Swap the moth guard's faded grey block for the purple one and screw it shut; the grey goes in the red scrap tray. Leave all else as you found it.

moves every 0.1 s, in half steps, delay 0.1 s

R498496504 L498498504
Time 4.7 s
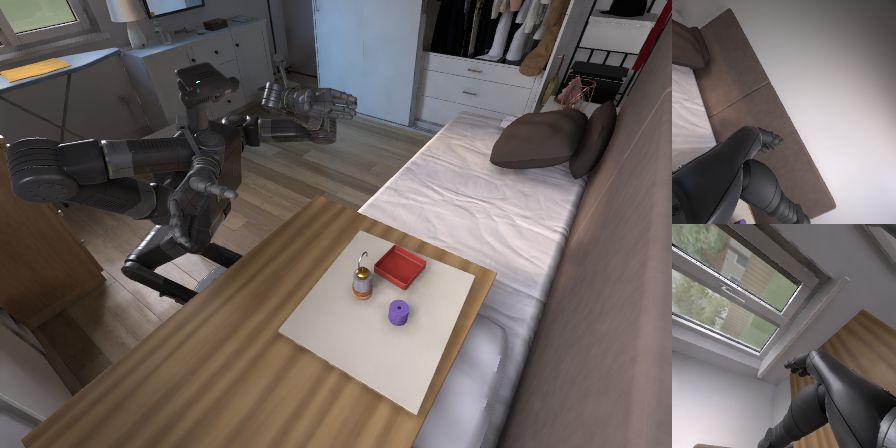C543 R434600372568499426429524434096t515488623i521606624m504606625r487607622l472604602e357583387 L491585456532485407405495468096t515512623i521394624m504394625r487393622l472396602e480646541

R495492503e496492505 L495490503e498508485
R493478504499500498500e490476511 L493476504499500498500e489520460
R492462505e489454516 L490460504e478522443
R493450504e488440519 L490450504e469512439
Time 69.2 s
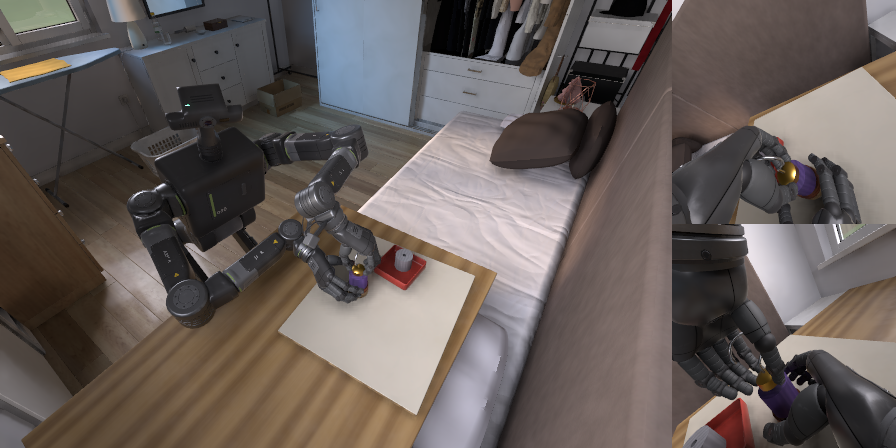C543 R505678394591541495498494400070t515504624i521589626m504589625r487589622l472592608e403669371 L506667393500600499403500523026t514475624i521434625m504434625r488439622l472437609e502625476

L498498501
Lt503483495
hold
Rt500506500i500496500m500494500r500495500l501493501 Lt503476493i499516495m501506498
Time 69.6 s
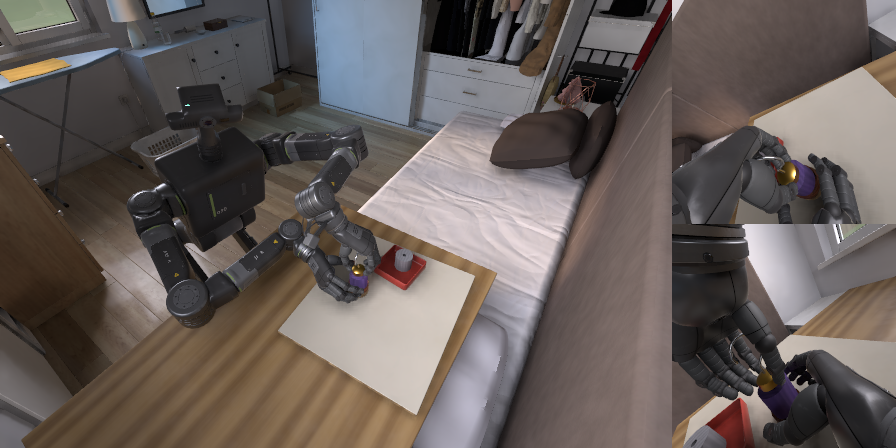C543 R505678394591541495498494400070t515504624i521589626m504589625r487589622l472592608e403669371 L506667393500600499403500523026t515475624i521434625m504434625r488439622l472437609e502625476

Rt500511500i500490500m500489500r500489500l501487501 Lt503475492i499517494
Rt500512500i500489500m500488500r500488500l500488500 Lt503474492i499519494m500508497r500501500l500501500
Rt500511500i500489500m500488500r500488500l500490500
Rt500510500i500489500m500490500r500495500l500496500
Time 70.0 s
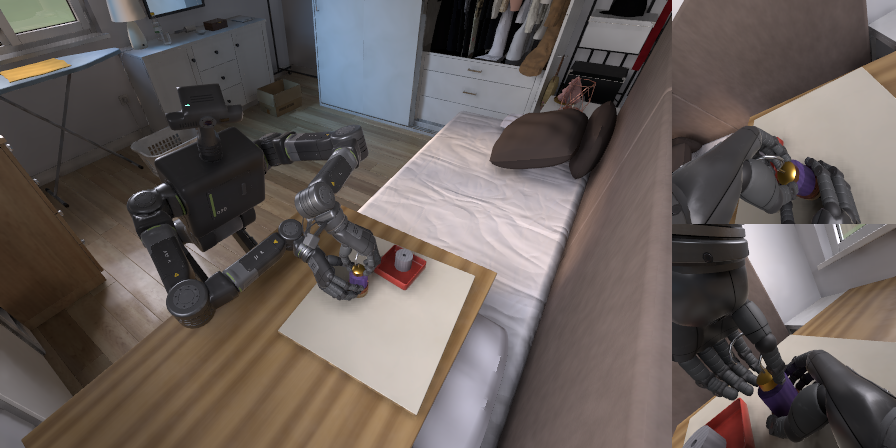C543 R505678394591541495498494400048t515515624i521579626m504578625r487578622l473578609e403669371 L506667393500600499403500523025t515475624i521434625m503435625r488440622l472437609e502625476

Rt500499500i500494500m500501500r500499500l500496500
Rt500505499i500497499m500499499r500498499l500497500 Lt503475493i499517495m501507498
Rt501517497i499493498m500496499r500497499 Lt503477494i499516495m501506498
Rt502527493i499487497m500493498 Lt503478494i499515495
Rt502528493i499485497m500492498r501497500 Lt502481495i499514495m501506498
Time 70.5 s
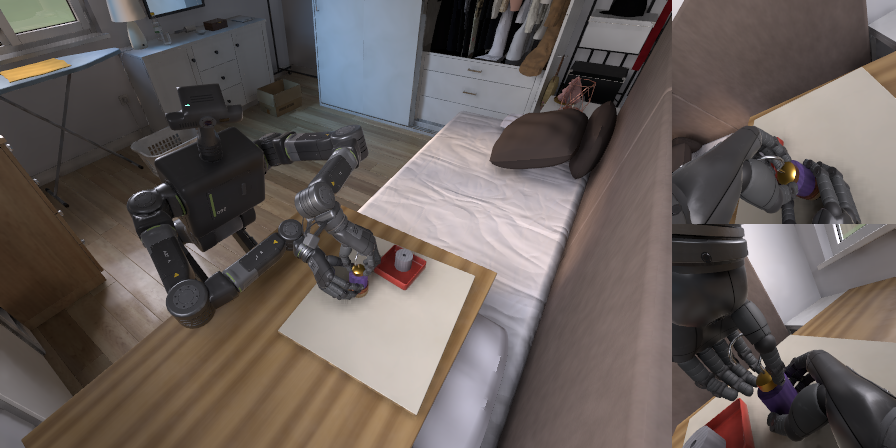C543 R505678394591541495498494400042t515518624i521575626m504575625r487575621l473572609e403669371 L506667393500600499403500523025t515475624i521434626m503435625r488440622l472438609e502625476

R499500503t502528492i500482496m501489497r501496500l500498500 L497498502500508500500t502484496i499513496m501505498
R499504503l500497500e500516504 L497498502500522500500t502485496i499512496
R499508503r500496499e500524507 L497498502500550500500
R501512502e498528508 L497500499500582500500t502484496
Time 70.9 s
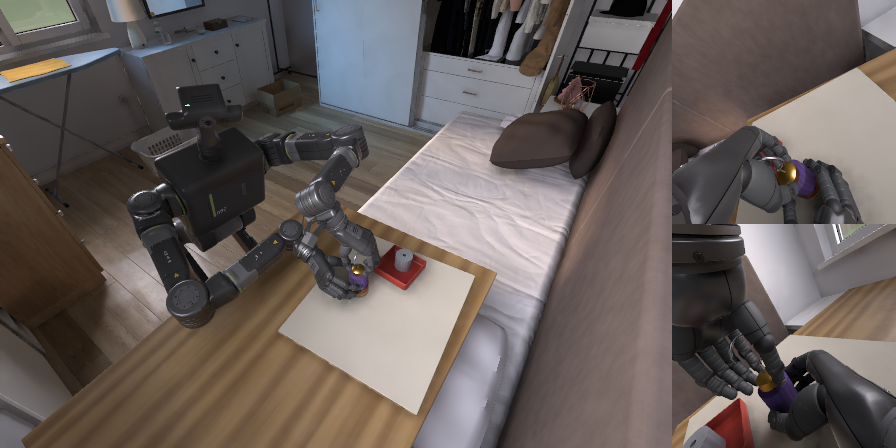C543 R505679394591540495498493400041t516519624i522575626m504575625r488574622l473570609e403671371 L505667393500600500406500533026t515475624i521434625m504435625r488440622l472438609e504626480

R501512502e498522508 L497500502500604500500t502480495i499514496m500506498
L497500502500612500500t503476493i499516495m500507498
L497498502500612500500t503475492i499517494
R501510502 L498498501500606500500t503477493i499517495
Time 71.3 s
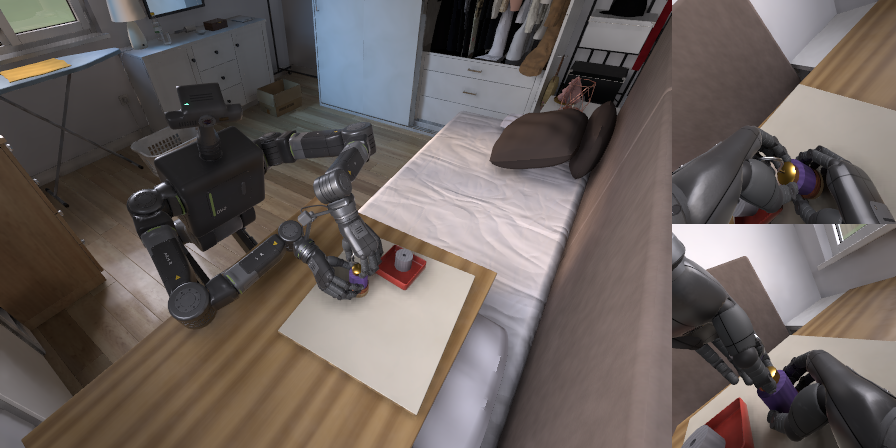C543 R505679394592540495498493400041t516519624i522575626m505575625r488574621l473569609e403673372 L505667394500600500451500587025t515475624i521434625m503435625r488440622l472438609e512633492

L498498501498602501500t503478494i499516495
L498498501500604500500t503479494m501506498e501536483
L498498501500598500500t503480495i500514496
L497498499500582500500t502482495i500513496m501505498
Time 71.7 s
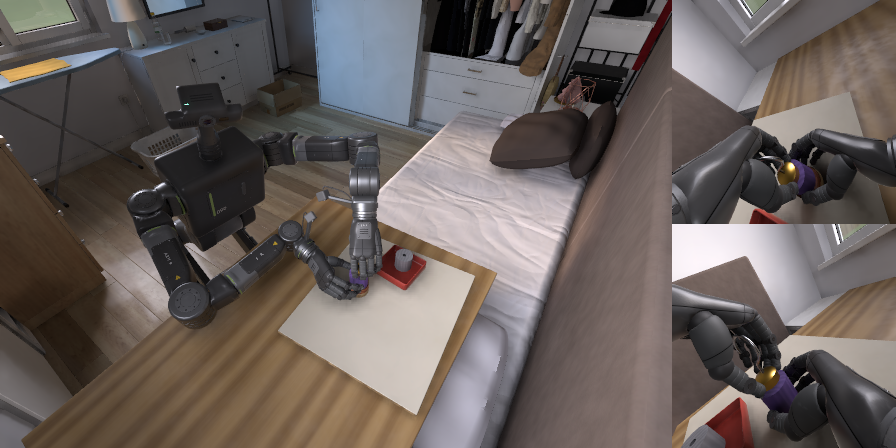C543 R505679394592540495498493400041t517519624i522575626m505575625r488573621l473569609e403674372 L505667394500600500522500598026t516475625i521434625m503435625r488440622l472438609e512640490

L497498499498560501500t501483495m501504498
Rt499528493r500497500 L496498500499532498500t501484496i499511497
Lm500503499
Lt501476493i499514495m500505498
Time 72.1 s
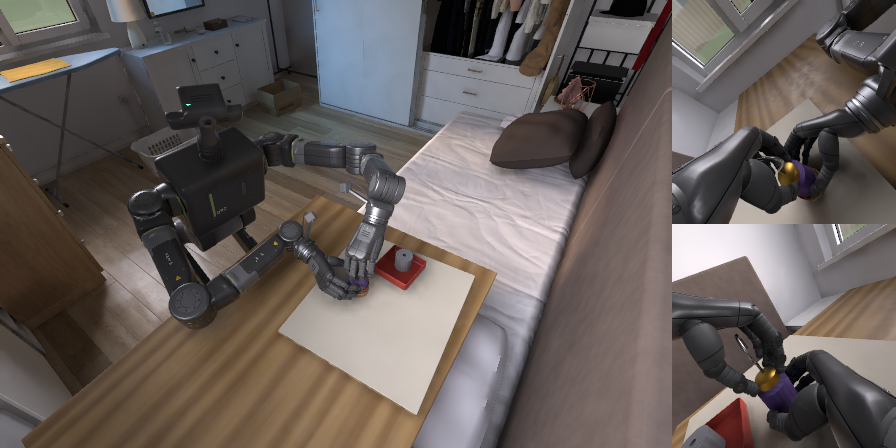C543 R505679394592540495498493400041t517519624i522575625m505575625r487573621l473569609e403674372 L505667394500600499554501584026t516476625i522435625m504436625r488440622l472438609e511643485

L498498501500500500500t502474492i499515495
hold
hold
Rt498528492 Lt502476493
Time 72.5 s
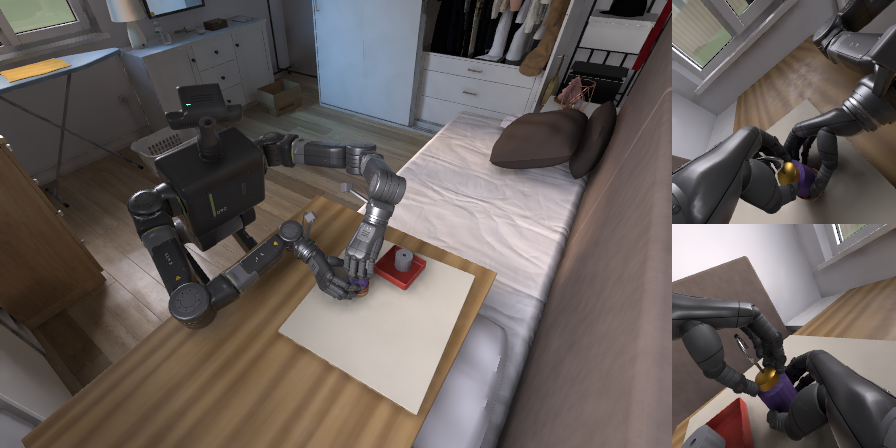C543 R505679394592540495498493400041t517519624i522575625m505575625r487573622l473569609e403674372 L505667394499600499555501584025t515476624i522435625m504436625r488440622l472438609e511643485

Rt499533489i498480495m499488497r501496499 Lt501488497i499507498m500503499
Rt499534489i498479495 Lt500501500i500499500m500499500
Lr500499500l500499500
Lt500501500i500499500m500498500r500498500l500498500
Lt500501500i500498500m500498500r500497500l500497500
Rt499534489 Lt500502500i500497500m500496500r500496500l500496500
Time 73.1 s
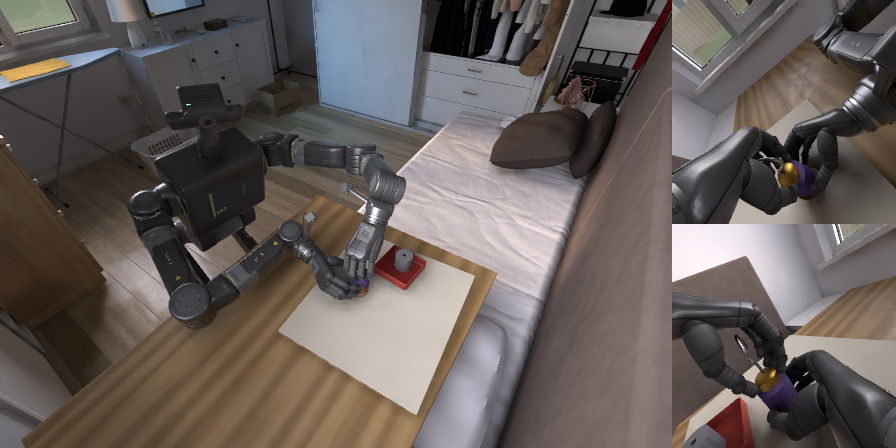C543 R505679394592540495498493400040t516519624i521575625m504575625r488573621l473569609e403674372 L505667394500600499555501584030t515479625i522433625m503434625r488439622l472436609e511643485

Lt500507499i500490500m500491500r500486500l500488500
Lt500512500i500486500m500486501r500481500l500485500
Lt500508500l501487500
Lm501493500r500492500l501492500
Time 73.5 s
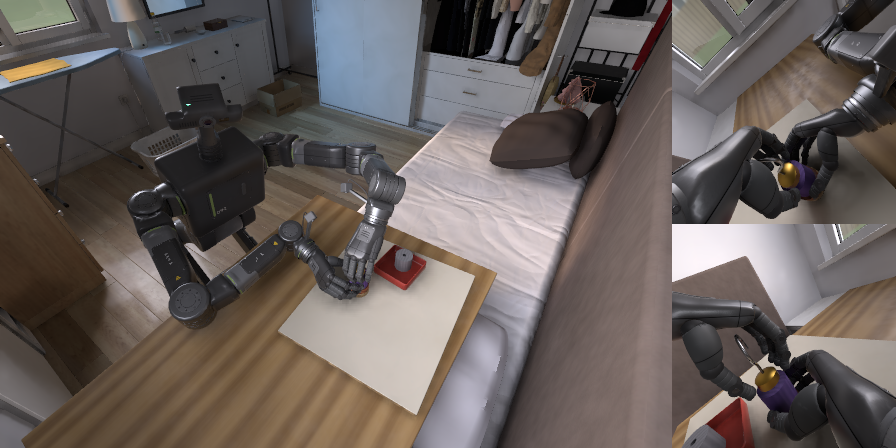C543 R505679394592540495498493400040t516519624i521575625m504575625r488573621l473569609e403674372 L505667394500600499555501584051t515488624i522421625m503422625r488422622l472422609e511643485

Ll500495500
Ll500497500
hold
Li499500500
L498494501
L497486499
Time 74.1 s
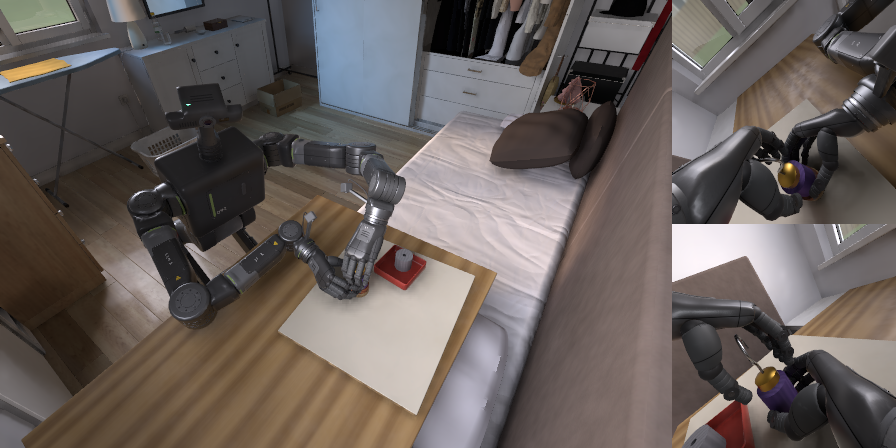C543 R505679394592540495498493400040t516519624i521575625m504575625r488573621l473569609e403674372 L505667394500600499555501584057t515489624i521418625m504417625r488417622l472415609e511642485

L498478497
L499472491
Rt498534489i499479495 L501476478
L501482464
